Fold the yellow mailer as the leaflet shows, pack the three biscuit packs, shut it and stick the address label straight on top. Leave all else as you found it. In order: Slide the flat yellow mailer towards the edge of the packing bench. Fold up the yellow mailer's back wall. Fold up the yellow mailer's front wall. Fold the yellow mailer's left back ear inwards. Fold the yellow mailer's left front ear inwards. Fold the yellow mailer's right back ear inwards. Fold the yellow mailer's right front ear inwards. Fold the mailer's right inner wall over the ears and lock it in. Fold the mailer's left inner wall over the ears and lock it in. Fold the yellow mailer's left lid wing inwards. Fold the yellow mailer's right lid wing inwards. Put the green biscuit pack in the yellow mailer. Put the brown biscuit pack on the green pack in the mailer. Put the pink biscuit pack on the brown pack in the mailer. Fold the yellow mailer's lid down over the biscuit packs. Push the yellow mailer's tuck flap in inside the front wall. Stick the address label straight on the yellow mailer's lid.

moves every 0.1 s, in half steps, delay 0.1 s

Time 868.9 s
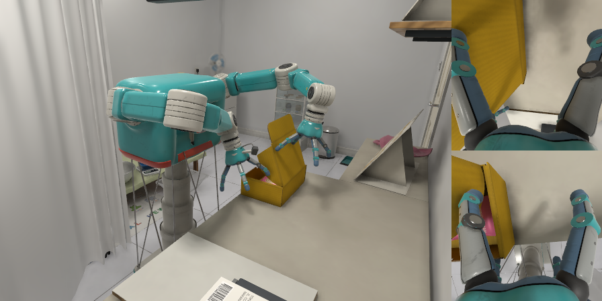C520 R517612475535592482406534491126t500417617i583500617m500583617r416500617e474538420 L566589483483599502597517517126t500596606i596500608m500403607r404500608e561530553

R498496501500502500500 L477526515518502512500m500501501
R494498502500510500500 L476528518520500516500
R487498502500518500500 L476528518521498517500m500502501
R483496504500522500500 L474530519519498518500m500502502
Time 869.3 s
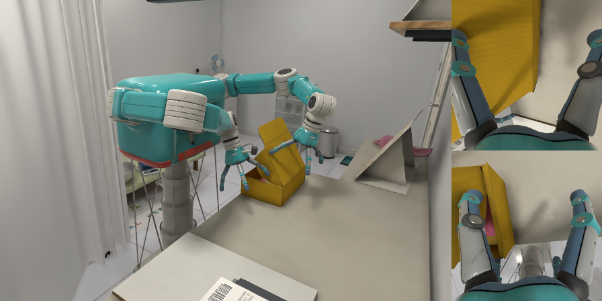C520 R516612475534592481406534494126t500417617i583500617m500583617r417500617e474538420 L561595486473595515595525519126t500596606i596500608m500402607r404500608e560535548

R485496503497522499500 L473528520518498517500m500502502
R489498502497514499500 L473530520514498515500
R496498501500506500500 L472532519510498512500m500502501
L470534520509498511500m500502501
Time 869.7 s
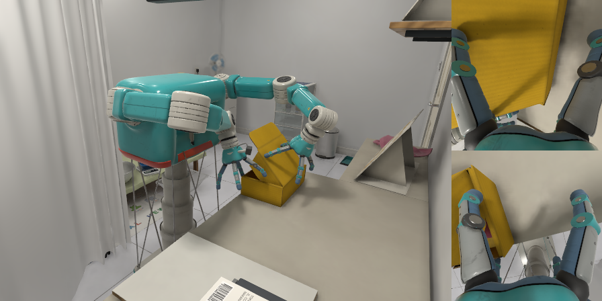C520 R513611475531592476406534506126t500417617i583500617m500583617r417500617e476539422 L556602491460588526591535524126t500596606i596500608m500403607r404500608e558542545

R496496498r502500501 L472532519508498509500
R484490487 L481522515501500502500
R470482477500502500500 L491510508496500493500
R461480470 L494504506492500488500
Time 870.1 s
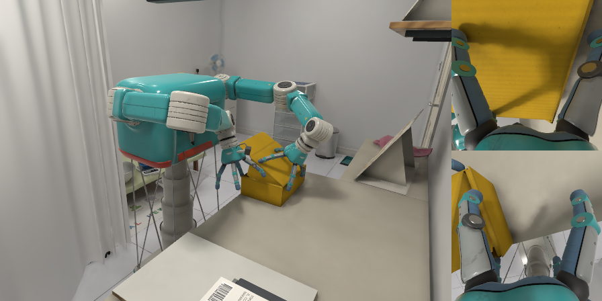C520 R512611474531592476406533507126t500417617i583500617m500583617r417500617e474539420 L550608494454583530588539527126t500596606i597500608m500405609r404500608e560547547

R461480473501506502500r500500501e467480472 L495504503491500487500m500499499
R465478490509522511500r499500500e478480485 L497506502491500487500
R468476509519538518500 L497506502491500487500
R467476519524546522500 L497508502492500488500m500498498
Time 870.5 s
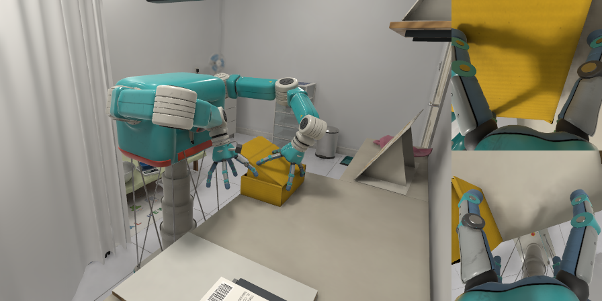C520 R504607468527594477406531515126t500417617i583500617m500583617r418500618e468535415 L550610494461589525591533525126t500596606i597500607m500405609r404500608e562544550

R469472518525548524500r500500499 L498502501491500487500
R467476519525548524500 L497506502491500487500
R467476519525548524500 L497506502493500486500i499500501m500498498
R469476518525548524500 L497508502493500486500m500497498e503482508
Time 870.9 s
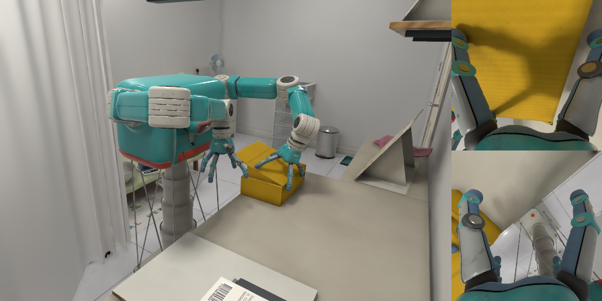C520 R497602473504599490414509551126t500417617i583500617m500583617r418500617e465535413 L550612495469593519594526524126t500596606i597500607m500405609r404500608e564542554

R471478521523544521500 L497506502491500487500
R493490536513528508500 L497504502493500490500m500498498
R516504554499510496500 L497504502496500493500
R530510564492500488500 L499502503497500495500m500501501
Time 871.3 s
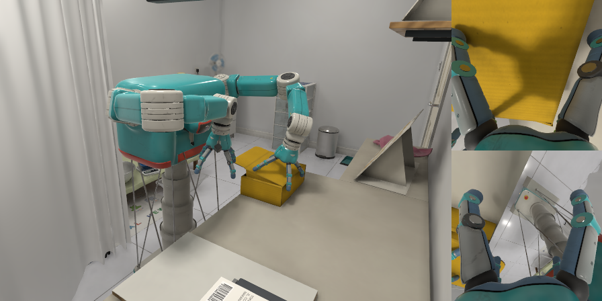C520 R492599478490599506433489574126t500417617i583500617m500583617r418500617e463536412 L549613495477596515596519522126t500596606i597500607m500402606r404500608e564539555

R531512566491498487500 L499500503497500495500
R530512564491500487500 L498500501497500495500i498500501
R527512559491500487500 L498500501497500495500m500502501
R515506538 L498500501
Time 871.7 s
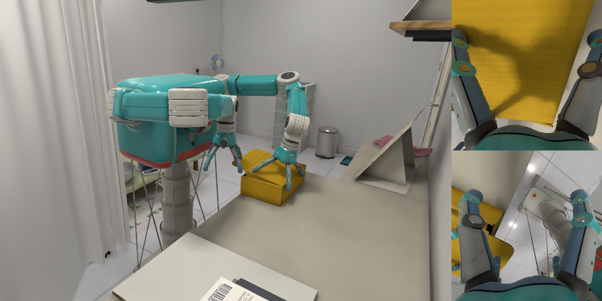C520 R499602492499600500433499574126t500417617i583500617m500583617r418500617e477536424 L550614495481597513596516522126t500596606i597500607m500402607r404500608e564539556

R503500512499500496500
hold
Li501500499m500498499
R498500504 L498498501
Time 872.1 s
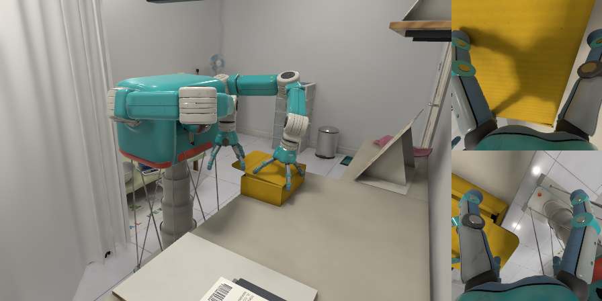C520 R501603496503600498433503574126t500417617i583500617m500583617r418500617e481536428 L550614495482598512596515522126t500596606i594500609m500405609r404500608e564538556

R493508507499500498500 L493498504499500498500i502500498m500498499
R487516513498500497500 L488498508i502500498m500501500
R484518515498500497500 L488498510496500498500i503500498m500501500
R484520515498500497500 L488498510
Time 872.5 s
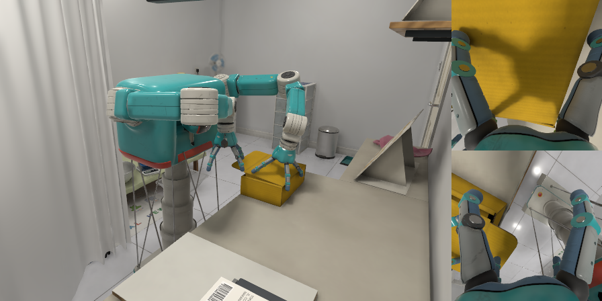C520 R500605498504600497433505574126t500417617i583500617m500583617r418500617e482537430 L549614495482598512597515522126t500596606i594500609m500403608r404500608e565538557

R489530509498502497500 Li503500498
R497540502498502497500e509518513 L497496502
R502544499497500495500 Li499500501
R507542496496500493500
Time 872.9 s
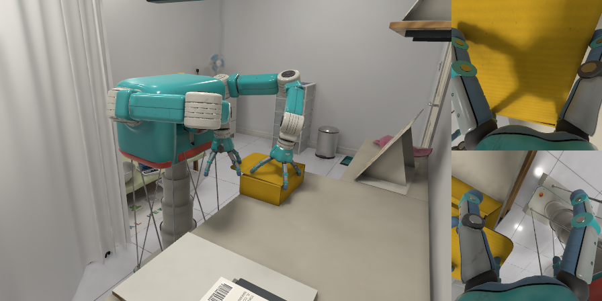C520 R498612499506600496434507575126t500417617i583500617m500583617r417500616e484540432 L547614496483598511597514521126t500596606i598500607m500405609r403500607e565537558

R508542495494500494500r500500501
R509542492493500493500 L498498501500502500500
R505540497493500493500r502500502 Lt500500501
R498536501493502497500r505500504
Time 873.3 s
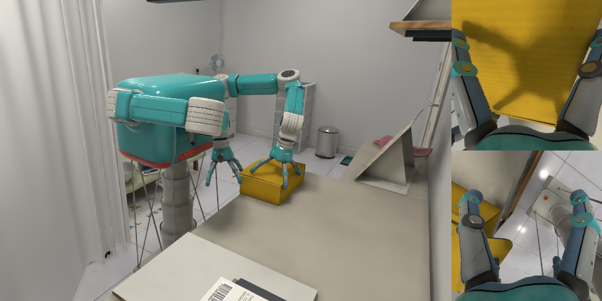C520 R500620498513599493434513574126t500417617i583500617m500583617r413500615e485545433 L547614496483598511597514521126t500596606i597500607m500405609r403500607e565537558

R498534501494502502500r508500505 L498498501
R502530496r511500507 L500498500501500502500r501500501
R509510492r514500508 L502490499509500511500t500500499i501500499m500501501
R514490488r516500509 L503484498516500521500t500498501i497500502m500506504r505500504
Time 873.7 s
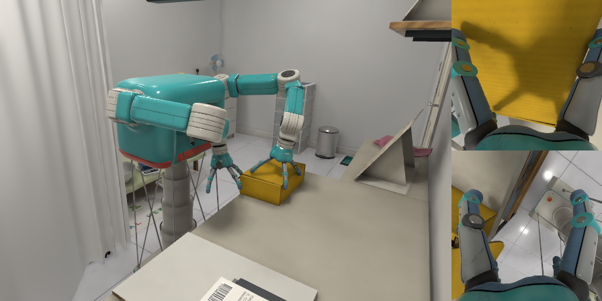C520 R500627499516598492434517573126t500417617i583500617m500583617r408500612e486549435 L547614496483598511597515521126t500596607i597500607m500405609r403500607e565537558

R516478487r517500509 L503482498515500523500t500495504i493500506m500510507r510500508
R511474488r515500508 L500486500513502520500t500494505i492500507m500511507r512500509
R511472488r512500506 L500488500511502517500t500496503i494500504m500507504r510500507
R512470490 L500490500511502517500t500498501i499500501m500501501r507500505
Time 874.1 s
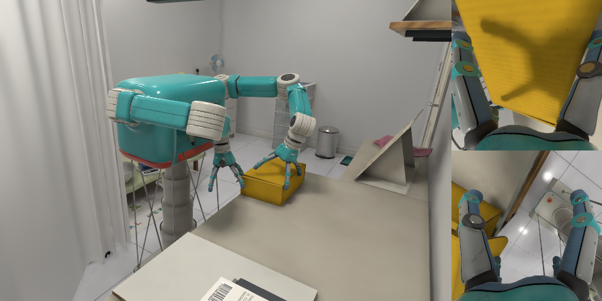C520 R502623497515599492433516573126t500417617i583500617m500583617r419500618e485547434 L548611496469593520594526523126t500594608i592500612m500413614r404500608e564541554

R512470490r506500502 L500490500511500517500t500499500i502500498m500497498r504500503
R512470490r502500501 L500490500511500517500t500501500i504500497m500495498
R512468490r499500500e496470498 L500488500511502517500i504500497m500496497r502500502
R515468490r497500499e494474494 L502488499511502517500i503500497m500497497
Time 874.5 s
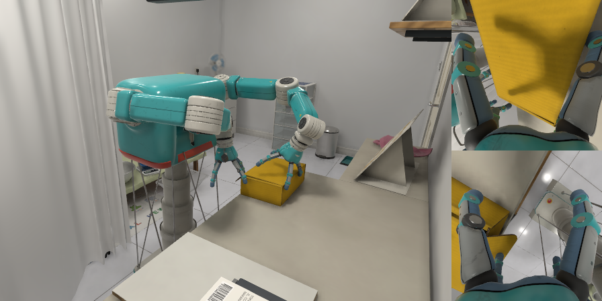C520 R504618496514599491433516573126t500417617i583500617m500583617r426500621e484543432 L549609495458587527590536526126t500594608i592500612m500413615r405500609e562544550

R522466486r496500498e492478491 L505484497512502514500t500499500m500498498r502500502
R526466481r496500497 L507482496509502511500r503500502
R530474480r496500497 L503488498504500507500i501500499
R528488481r496500498 Lt500502499i502500499m500493496r498500499
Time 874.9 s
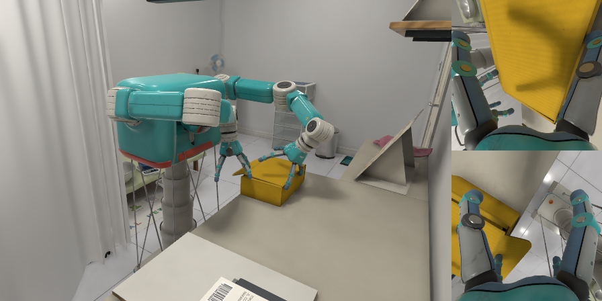C520 R508611493514599491434517574126t500417617i583500617m500583617r422500619e482537431 L550606495449579534586543528126t500594608i594500609m500410612r405500609e558547545

R517496489r496500498 Lt500502499i502500499m500494496r497500498
Li501500499
Rr498500499 Lr501500500
hold
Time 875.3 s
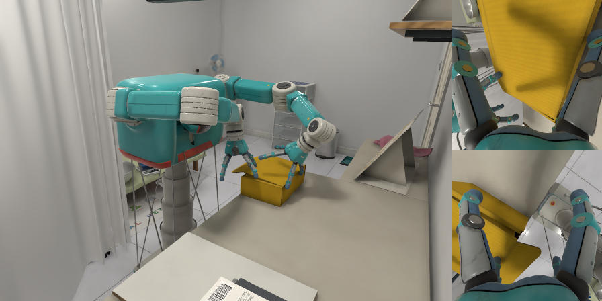C520 R512610490514599490435517574126t500417617i583500617m500583617r417500617e481537429 L550606495448579534585544529126t500596607i596500608m500404609r403500608e558548544

Lr499500498
Lr498500497
R499498503 Lr498500497
Lr498500496
Rr500500501 Lr498500495
Rr501500501 Lr498500494
Lr496500492
Lr495500490
L495504503495500492500r497500495
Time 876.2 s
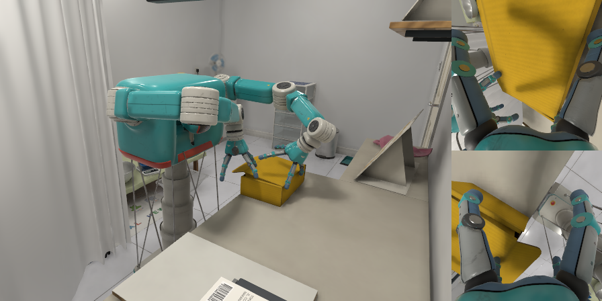C520 R512610490514599490435517574126t500417617i583500617m500583617r416500617e482537429 L550606495449579534585543529126t500596607i596500608m500404608r405500609e558548545

L488514508486498478500r499500499
Rr501500500 L483520511479498468500r501500500
L485522510478498467500
R487494506501500502500 L486522507478498467500r500500499
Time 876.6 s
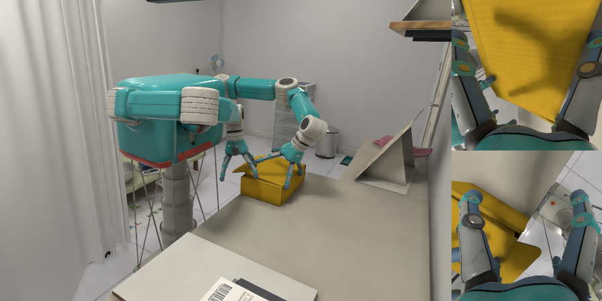C520 R512610490514599490435517574126t500417617i583500617m500583617r417500617e482537429 L549609496460588526591534526126t500596607i596500608m500404608r404500608e562543551

R470486513504496507500r501500501 L488522508478498467500r500500499
R457486521505496508500r502500501 L490516507482500473500r500500498
R453500526505498508500 Lr500500497
R454512528504500507500 L497502502r500500497
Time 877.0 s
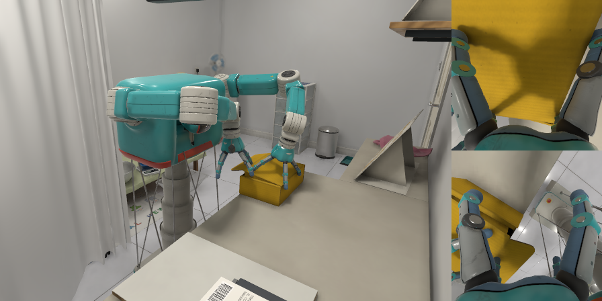C520 R507608493511599493433512573126t500417617i583500617m500583617r417500617e481536429 L547614496482598511596515523126t500596607i596500608m500404608r404500609e565537558

R455516530503500508500r499500500 Lr499500495
R465524523 Lr497500493
R487536509498500497500 Lr495500491
R503544498496500493500e508520509 Lr494500490
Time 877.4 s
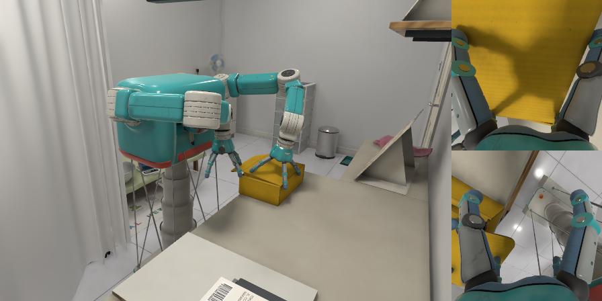C520 R498612498506600495432508573126t500417617i583500617m500583617r417500617e483540431 L547614496483598510596514523126t500596607i596500608m500404608r404500609e565536558

R510544493495500492500r501500500 Lr494500489
R508540495493500490500 Lr495500490
R502536499495500492500 Lr501500500
R498534501 Lt500499500r504500503
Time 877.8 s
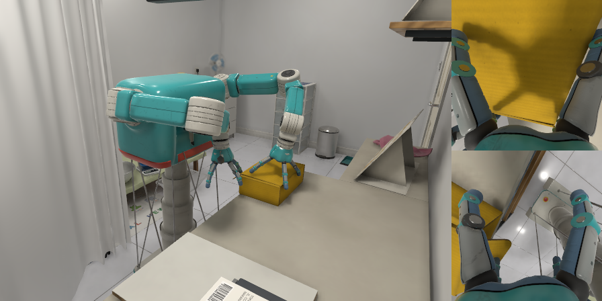C520 R499621498513599492433514573126t500417617i583500617m500583617r414500615e485545433 L547614496483598511596514523126t500596607i596500608m500404608r399500604e565537558

R499536498r506500504 Lr504500504
R501528497r509500505 Lr502500501
R502516496r511500507 Lr501500500
Rr514500508 Lr501500500
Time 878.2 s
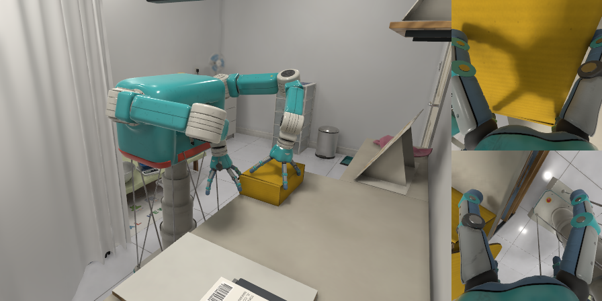C520 R499627498516598493432516572126t500417617i583500617m500583617r409500612e485549434 L547614496483598510596515523126t500596607i596500608m500404608r403500608e565537558

R504506495495504503500r515500509 Lr501500499
Rr517500510 Lr502500499
R501504494r518500510 Lr502500498
R501508494r520500511 Lr500500496
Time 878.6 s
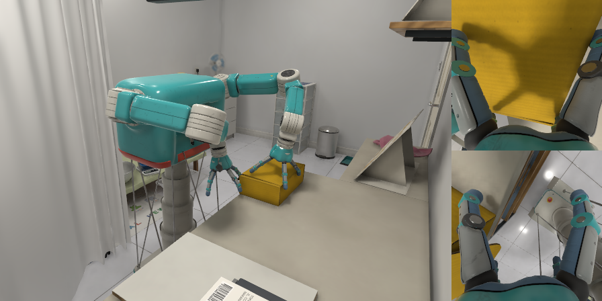C520 R499628498517598493432517572126t500417617i583500617m500583617r410500612e485550434 L547614496483598510596515523126t500596607i596500608m500404608r404500608e565537558

R501512497494506506500r521500511 Lr499500495
R501516502r518500508 Lr497500493
R499514503497506502500r509500503 Lr496500491
R500510500r502500501 Lr495500490
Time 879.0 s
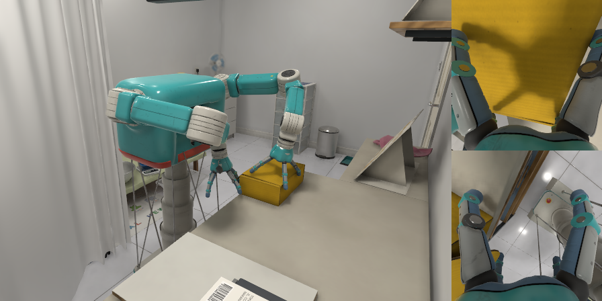C520 R499630498515598491433517572126t500417617i583500617m500583617r428500622e486551435 L547614496483598510596515523126t500595607i596500608m500404608r403500608e565537558

Rr497500499 Lr494500489
Rr494500498 Lr495500489
Rr492500497 Lr501500499
Rr491500496 Lt500500501r504500504
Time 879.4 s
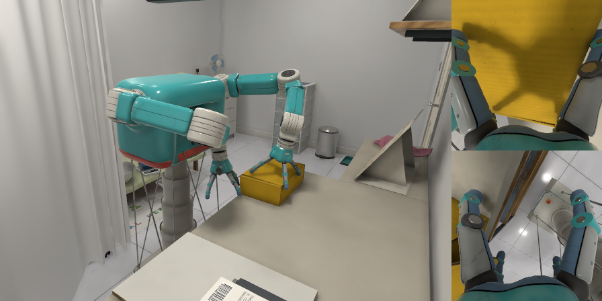C520 R499632498515598490434517573126t500417617i583500617m500583617r429500623e486553436 L547614496483598511596514523126t500596606i596500608m500404608r398500603e565537558

R503496498r490500495 L497494502502500503500r505500505
R511490495r491500495 L495490503507502510500r504500503
R518480491r492500495 L495488503511502517500
R521470488r493500496 L497484502514502522500r503500501
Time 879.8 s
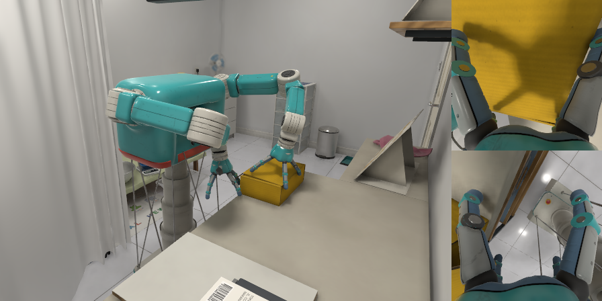C520 R500631498515598490434517573126t500417617i583500617m500583617r420500619e486552436 L547613496480597513596517523126t500597606i596500608m500404608r402500607e565537557

R517466489e495468489 L496486501513502520500t500498502r503500501
R510466493 L497488499510502515500t500497502r503500500
R505470497 L497490499509502513500r503500499
R503472498 L497492499508502512500r501500497
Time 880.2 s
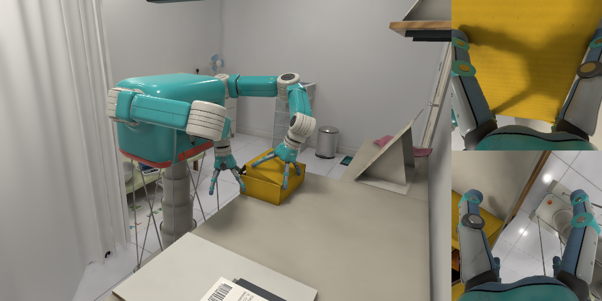C520 R503626496515598490434517573126t500417617i583500617m500583617r415500616e485547434 L547611496467592521593528524126t500597606i596500608m500404608r404500609e564540555

R503476498 L497492499505500508500r499500495
Rr500500499 L497496502503500505500t500497502r497500493
Rr501500500 Lr495500491
Lr494500490
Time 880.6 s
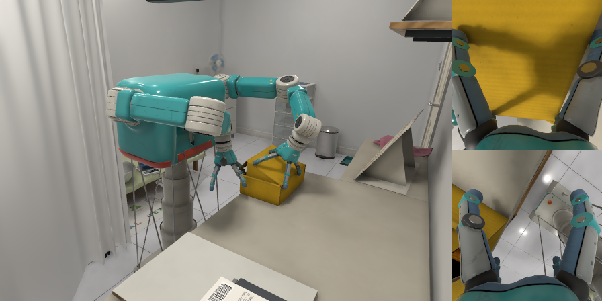C520 R503622496515598490433517573126t500417617i583500617m500583617r415500616e485544433 L547610496462589525591532526126t500596606i596500608m500404608r403500608e563542552

Lr494500489
Rr499500500 L496498501i501500499r498500496
R503486501 L497496499502500503500r503500502
R506472498 L499492498505500508500r504500504
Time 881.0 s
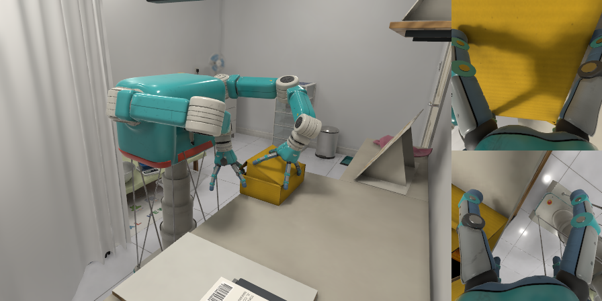C520 R503622496515598490434517573126t500417617i583500617m500583617r417500616e485544433 L547610496462589525591532525126t500596606i596500608m500404608r399500604e563542552

R508460495r500500501 L501490497509500513500
R508458495 L502490499510500515500t500497502r501500500
R513458491r499500500 L502490499507500514500r501500499
R522460486r499500499 L504486495506500513500r501500499
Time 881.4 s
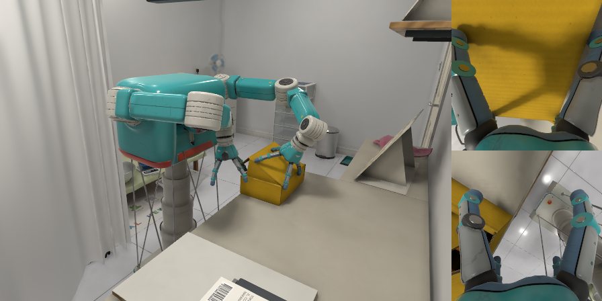C520 R504616495515598490433517573126t500417617i583500617m500583617r417500618e484540432 L548608496454584530588538528126t500595607i596500608m500403607r403500608e561545549

R530468480 L502488496507500510500t500498502r501500499
R536480479r498500498 L497494499r501500497
R531488482r496500497 Lr500500495
Rr494500496 Lt500502499r497500493
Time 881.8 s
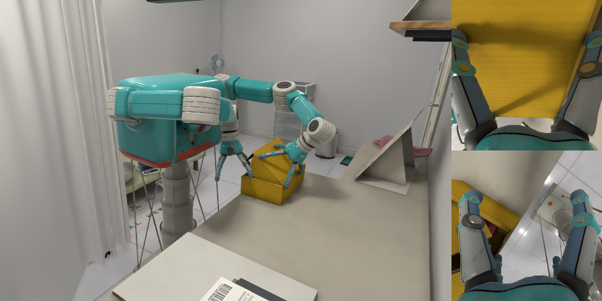C520 R509611492514598490433517572126t500417617i583500617m500583617r421500620e482537430 L550605495447578534585544531126t500593609i597500607m500402607r405500610e558547545

Rr492500495 Lt500502498m500502501r495500492
Rr491500494 Lt500502498m500503502r497500496
R506490498r491500494 Li499500501r499500498
R511488498r490500493 L498506504
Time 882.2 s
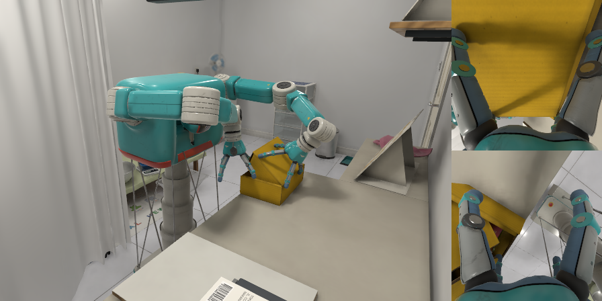C520 R510611491513599489433517572126t500417617i583500617m500583617r422500620e482537430 L549605495447578534584545531126t500595607i597500607m500403607r404500609e558547545

R516488499r489500493 L500508507
R514488500504502495500r489500493 L499512510493500490500
R507492503501502494500 L493518512489500483500i498500502
R499494506 L489518509487500477500r498500497
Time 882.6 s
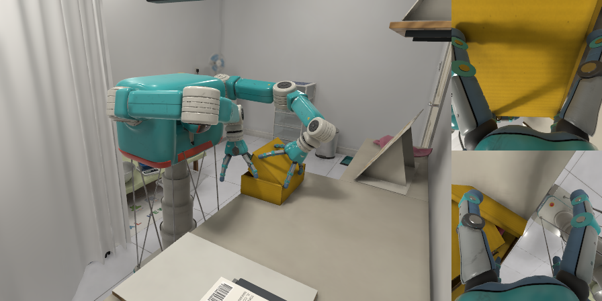C520 R512610490514598489433517572126t500417617i583500617m500583617r417500616e482537430 L550606496448579532585544530126t500595607i598500607m500404608r406500610e559547547

R494494506 L490518507486502476500i497500503r498500496
R493492507 L493520507486502476500i496500504r497500496
R491488508r490500494 L493524507486500476500i494500504r497500496
R493486507 L494522509488500479500i493500506m500504503r497500497
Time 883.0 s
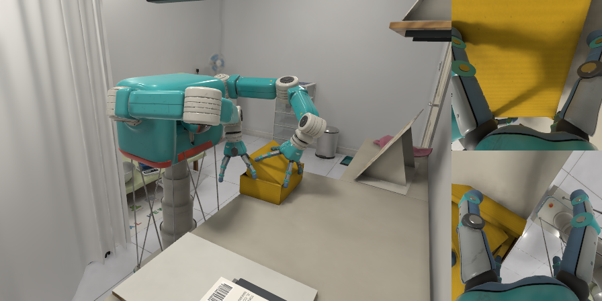C520 R511612491513598488433518572126t500417617i583500617m500583617r420500618e483537432 L548608496459588525590535526126t500595607i600500604m500402606r406500611e563542552

R498482504r487500492 Li492500507m500505504
Rr485500491 Li491500507m500506505
Rr485500490 L499522506
Rr484500490 Li490500508m500507506r497500497
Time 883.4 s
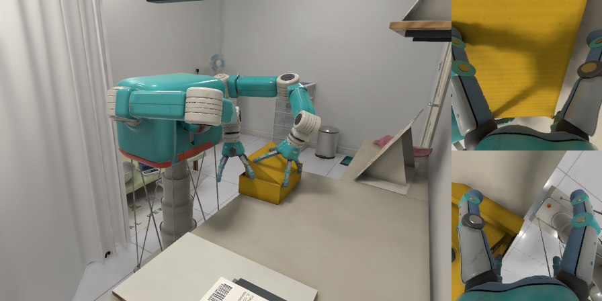C520 R509613492512598487432518571126t500417617i583500617m500583617r422500619e484538433 L548608496463590522591531526126t500595607i600500605m500401605r406500611e564540554

R506480501509504492500r483500489 L499520506i489500508m500508506
R504480502513508494500 Li488500508m500509507
R502478503515512497500r482500488e485492481 Li488500508m500510507
R502478503514512500500r482500487 Li488500508m500510507
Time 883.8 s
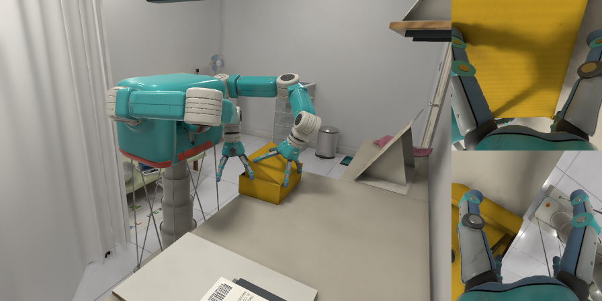C520 R509613493510599488433515573126t500417617i583500617m500583617r421500619e484538432 L548608496463590523591531526126t500595607i599500606m500401605r407500611e564540554

R504478502514512500500r481500487 Li488500508m500510507
R501476502516512499500r481500486 Li487500508m500510507
R501478502516514499500r481500486 Lm500510507
R502476503513514498500 Li487500508m500511507
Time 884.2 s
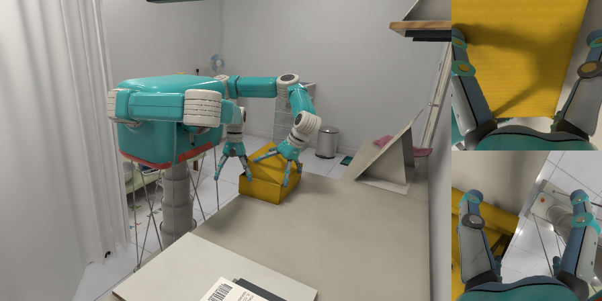C520 R507612493501600493437506578126t500417617i583500617m500583617r419500618e483539431 L548608496463590523591531526126t500595607i598500606m500402606r407500611e564541554

R504476502512512497500r482500486 Li487500508
R506478501r482500486
Li487500508m500512507
Rr482500486
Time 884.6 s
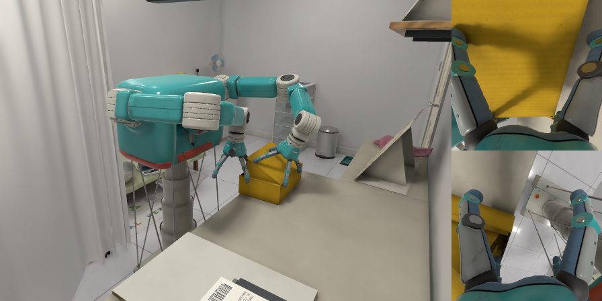C520 R507612494494600497442499581126t500417617i583500617m500583617r418500617e483540430 L548608496463590523591531527126t500595607i597500607m500402607r407500611e564541554

Rr481500486 Li486500508m500512507
R507480500 L501522504496502491500
R507484500 L501520504499502496500
R509488499 L502518503500502500500m500511507
R509492499 L502516503500502500500
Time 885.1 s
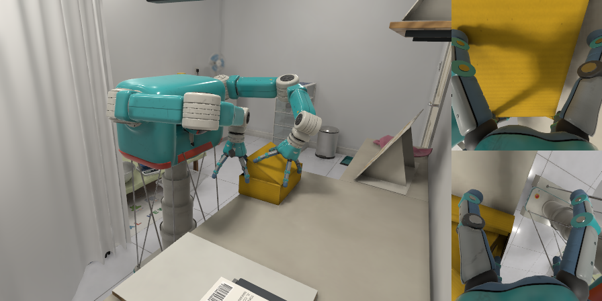C520 R507612494495600497442499581126t500417617i583500617m500583617r417500617e483540430 L548608496461589524591532527126t500596607i595500609m500404608r407500611e563542553

R509492499 L502514503500502500500
R507488500506504491500 L499512503i492500504m500507504r497500496
R507486500507504493500 Li494500504r497500496
R508486502507504496500 Li495500503m500505503r497500495
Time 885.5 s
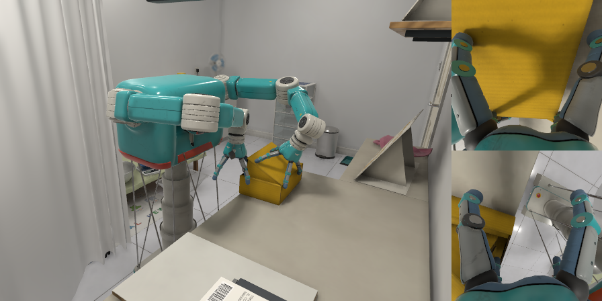C520 R507613493496600498443499582126t500417617i583500617m500583617r416500617e482541430 L548608497457586527589536527126t500596607i592500611m500407610r406500610e563543552

R507484500507504496500r484500487 Li496500503r497500495
R507484500507502496500 Li496500503m500504503r497500494
Li497500502m500503502r497500493
R507486503506502494500r485500488 Li497500502m500503502r498500496
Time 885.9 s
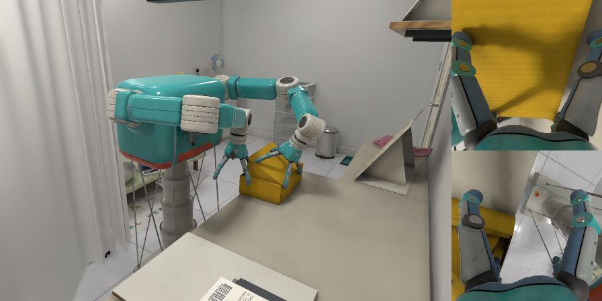C520 R508613493493600500444497583126t500417617i583500617m500583617r415500616e482542429 L548608497458587526589536527126t500596607i593500610m500407610r405500610e563543552

Rr486500488 Li497500502m500503502r498500498
Li498500502m500502502r499500498
Rr486500489 Li499500501
R503484505502506496500 Lm500501501
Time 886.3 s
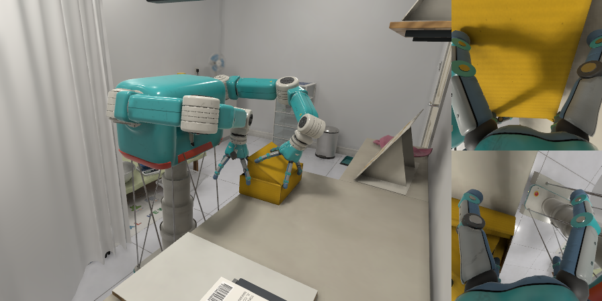C520 R508613493493600500444496583126t500417617i583500617m500583617r415500615e482542429 L548608497458587526590536527126t500596607i595500609m500405609r406500610e563543552

R501478509499512503500r487500490 Li498500502
R502474513498518508500r488500491
R503472515497520509500 Li498500502
R502474513496520512500r491500493
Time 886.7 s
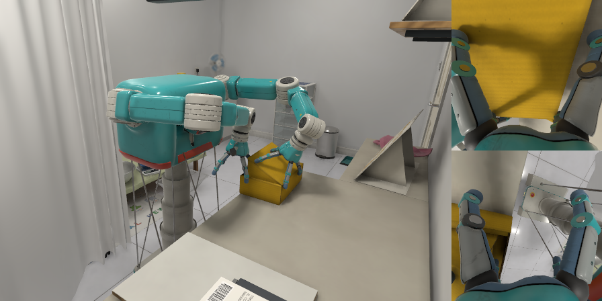C520 R507610495486599498452495587126t500417617i583500617m500583617r410500613e484541431 L548609497458587526590535527126t500596607i596500608m500405608r406500611e563543552

R502478511495518515500r495500496 Lm500501501r497500496
R505478511495518515500r497500498 Li498500501r497500495
R508478512495520518500r499500499 Li498500502r497500495
R507478510495520518500r500500499 Lr497500494
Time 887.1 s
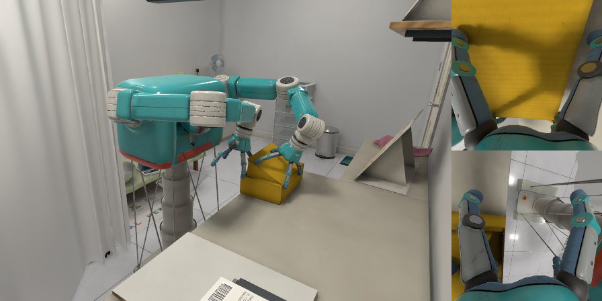C520 R507607497473596496463494593126t500417617i583500617m500583617r410500613e486540436 L549609497459587525590535527126t500596607i596500608m500404608r405500610e563543552

R507480510495520518500r500500499 L494504502497502495500i499500501r498500494
R507482507497516514500r499500499 L492506503496502493500m500501501r497500493
Rr498500499 L492506503497500492500r495500491
Lr494500489
